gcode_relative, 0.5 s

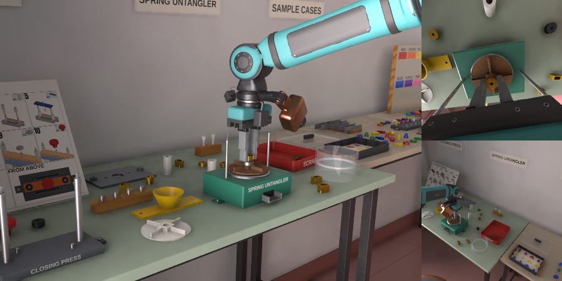R 545 128 99, 0 0 -100, 4 -100 0, 23. Camera -207 982 396, 70 -68 -23, -69 -72 2

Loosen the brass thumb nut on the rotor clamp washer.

G91 G1 X0.4 Y-0.1 Z0.7 A-0.2 B0.0 C-55.9 S38.4
